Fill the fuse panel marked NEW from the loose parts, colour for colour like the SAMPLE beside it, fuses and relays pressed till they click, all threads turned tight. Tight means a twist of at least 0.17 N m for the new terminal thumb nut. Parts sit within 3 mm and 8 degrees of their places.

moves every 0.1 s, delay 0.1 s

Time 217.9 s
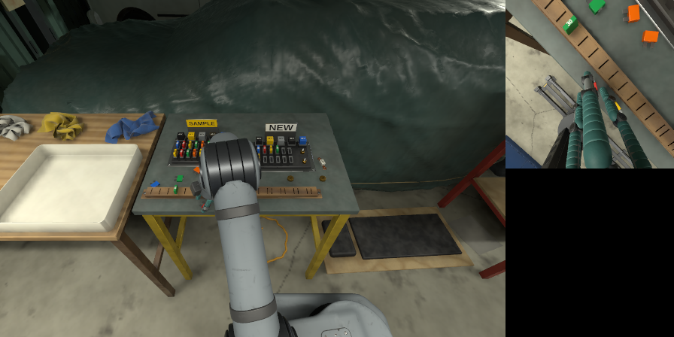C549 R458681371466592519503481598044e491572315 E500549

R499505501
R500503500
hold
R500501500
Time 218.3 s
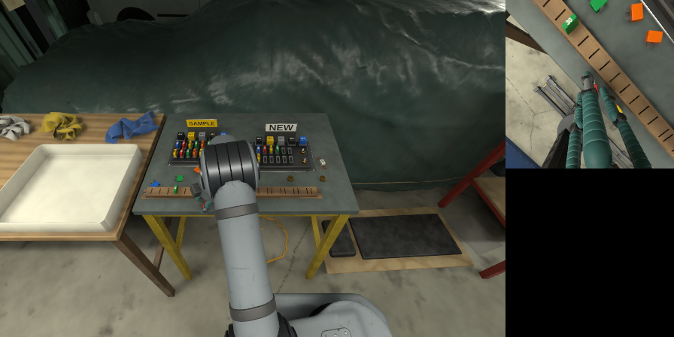C549 R457683372466592519503481598044e491574316 E500549

hold
R500501500500500500489
hold
hold
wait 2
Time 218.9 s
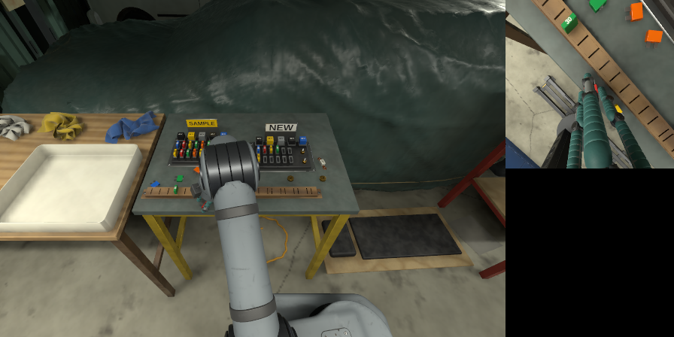C549 R457683372466592519503480598035e491575316 E500549

hold
hold
hold
R500491500
R500482501499502500500
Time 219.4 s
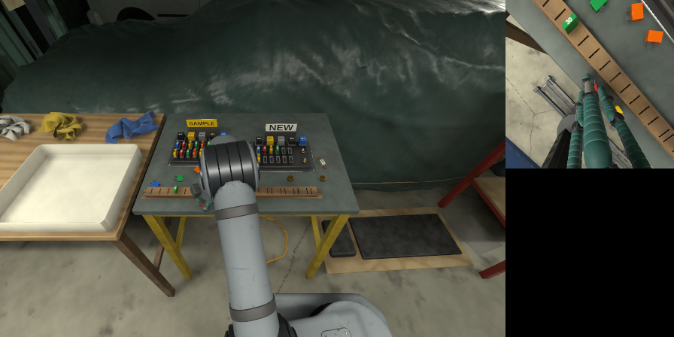C549 R457683372466592519503481598035e491575316 E500549

R501475503496510501500
R501475504492518502500
R502484506488528503500
R502494508486536503500
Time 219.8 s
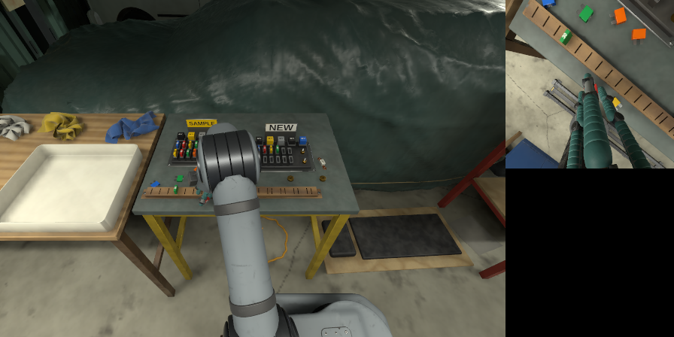C549 R458673373468593518522489597035e491568315 E500549

R502500509485541503500
R502500509485543503500
R503500509485544503500
R503500509486544503500
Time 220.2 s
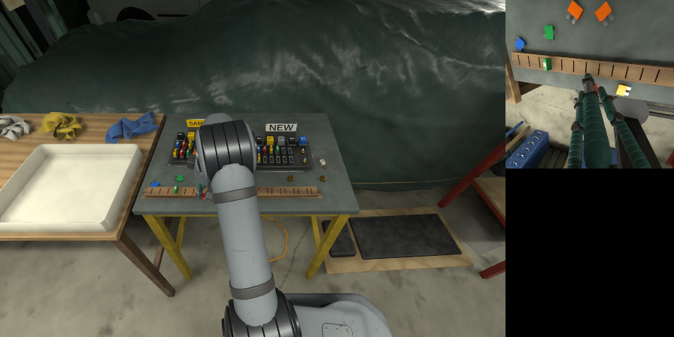C549 R459672377473595515574510567035e490567319 E500549

R503500510487544503500e498507508
R502500509488544502500
R502500508488544502500
R502500509489544501500
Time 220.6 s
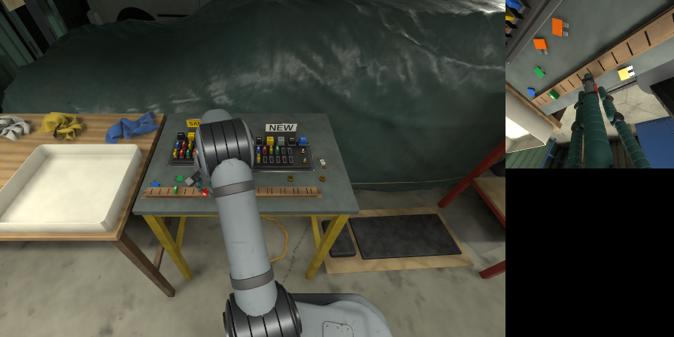C549 R460672381478597512598521505035e489569323 E500549

R504500510489545501500
R503500509490545501500
R503499509491545500500
R502500509491545499500e496511507
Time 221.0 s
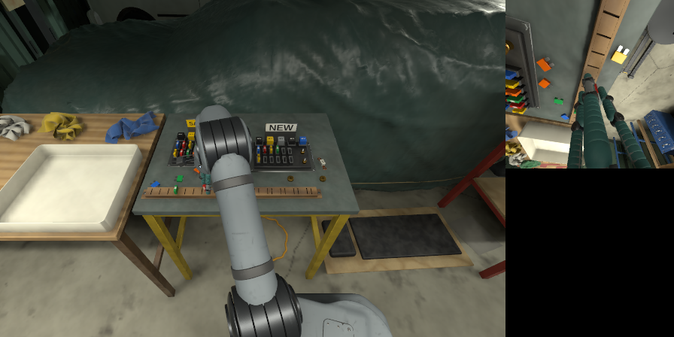C549 R461672384483598509578519440035e488571327 E500549

R502500509492545499500e496512507
R502500509493545499500e496511510
R503500509494545499500e497510509
R503501509494545499500e497513511
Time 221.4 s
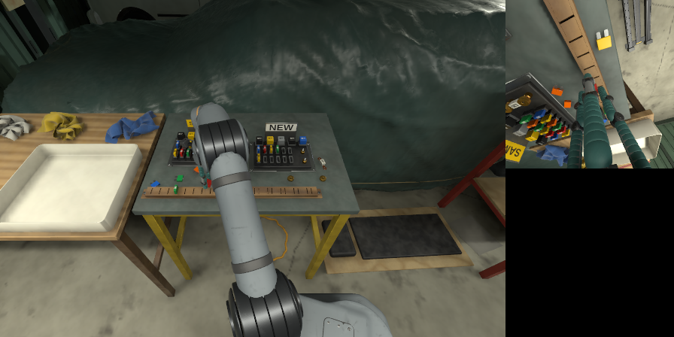C549 R462672388489599506523508403035e486576331 E500549

R503500509495545498500
R503500509495545497500
R502501509496546497500
R503502510497545497500
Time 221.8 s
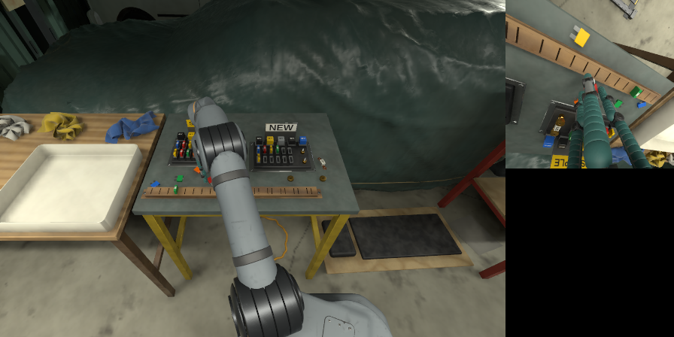C549 R464672392495600503458500409035e485581336 E500549

R502506508498540497500
R502511506498533498500
R501512504499521499500
R501509503500511499500
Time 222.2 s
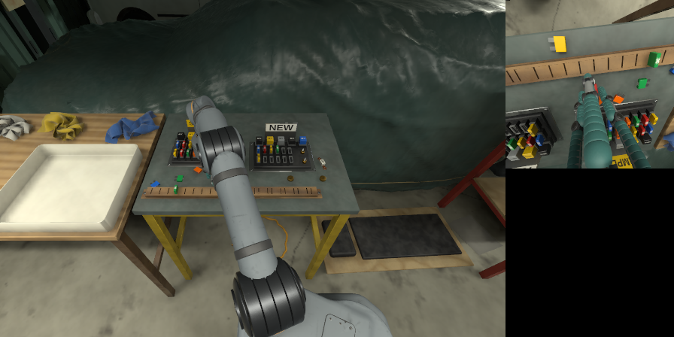C549 R465675395499600500417499445035e484587340 E500549

R500505501
R500501500500501500500
hold
hold
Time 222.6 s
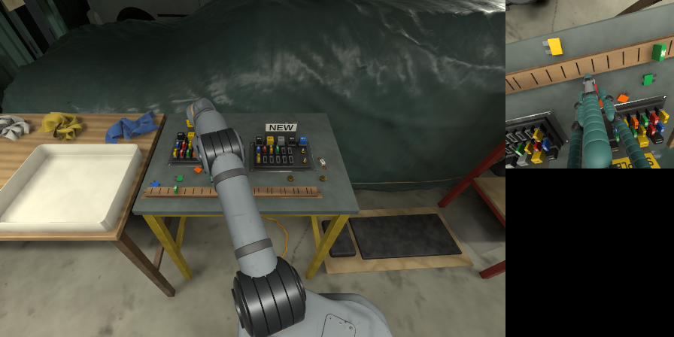C549 R465677396500600500413500450035e484590342 E500549

hold
R500503498
R501505495
R501504494
R500500493
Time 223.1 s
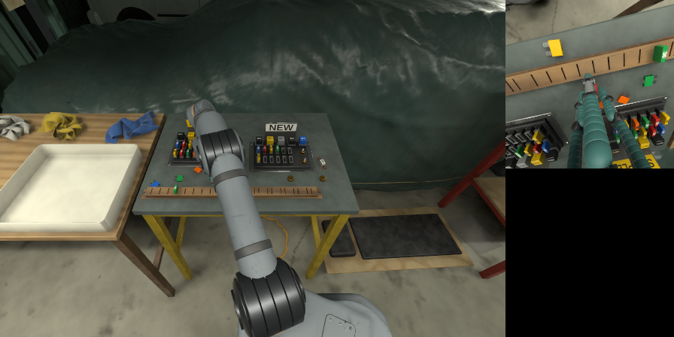C549 R465678395500600500413500450035e483590341 E500549

R500496493
R500493492
R500493489
R499495487
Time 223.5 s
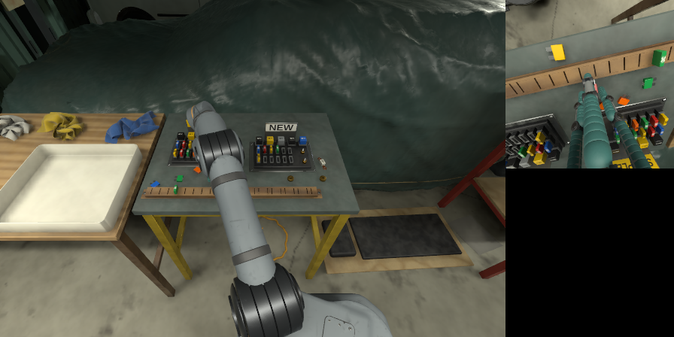C549 R465677392500600501413500450035e483587338 E500549

R499498486499501499497
R499499486499500499490
R500499491499500500500
hold
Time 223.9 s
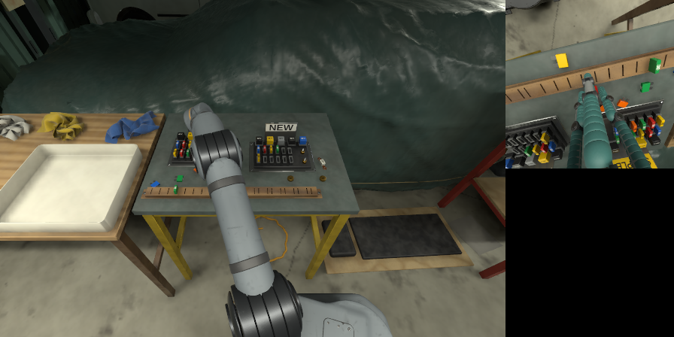C549 R465675387500600501413501450035e483584333 E500549

hold
R500498498
R500491498
R500482500499499500500e501495500
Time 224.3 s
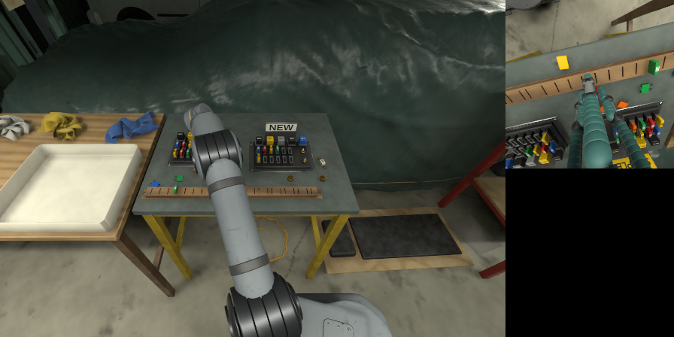C549 R465675387500600501413500451034e483583333 E500549

R503470503499497500500e504489501
R508463508500493500500e507485504
R520470515500483500500
R531484522499474500500
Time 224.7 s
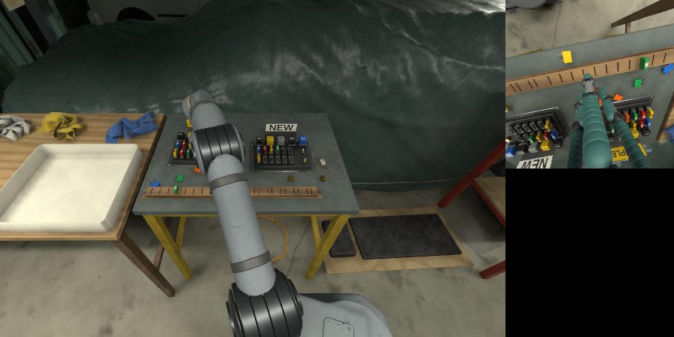C549 R467664388500600501416500446034e485579333 E500549

R541494529499466500500
R546499533499461501500
R548500533500459501500
R547500533500460501500
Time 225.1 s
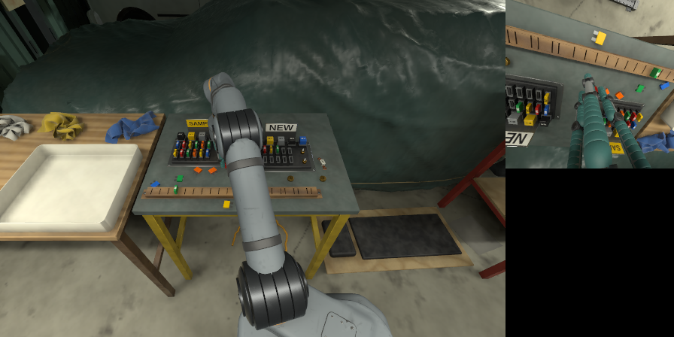C549 R483659399501600499450500413034e495577343 E500549

R547500533500459501500
R547501534500459501500
R545504532501461501500
R541508528501465501500
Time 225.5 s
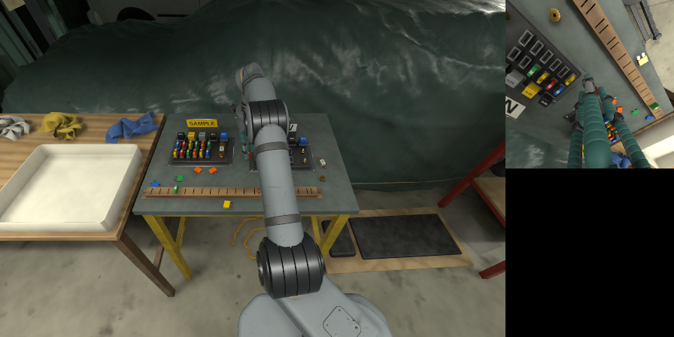C549 R503659413501600499509499400034e510580356 E500549

R530513521501474501500
R518517514500483501500
R507515507
R502510503501498500500
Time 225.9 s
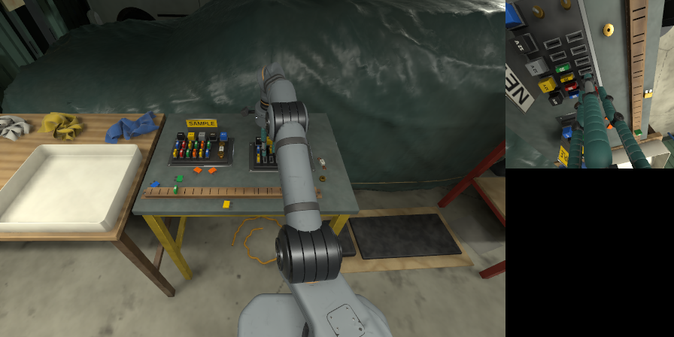C549 R517665422500600499547499412034e521588364 E500549

R500504500
hold
hold
hold
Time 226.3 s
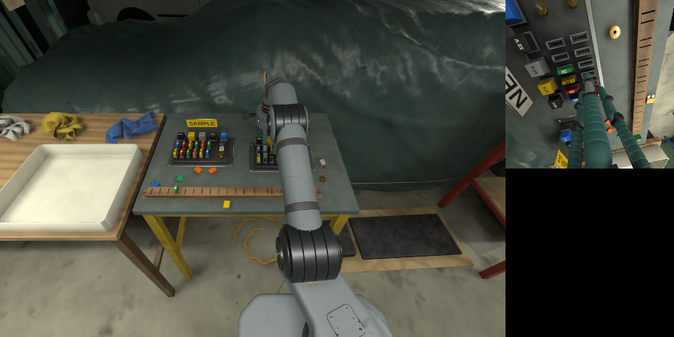C549 R517667423500600500549500413034e521588364 E500549

hold
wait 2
R501501500500500501500
R502503499500499503500
R503504498500500505500
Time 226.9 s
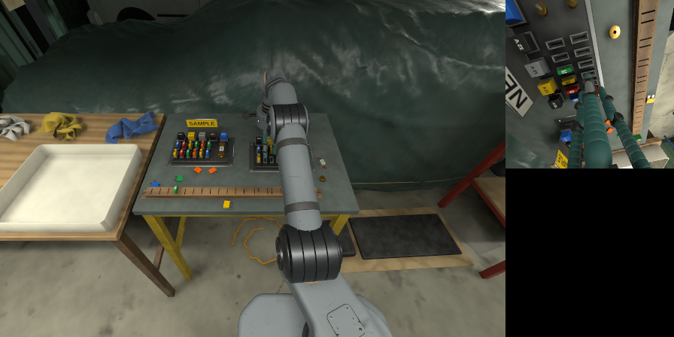C549 R518667423500600500549500413034e522588364 E500549

R503503499500500504500
R502504500
R500505500
R499506499
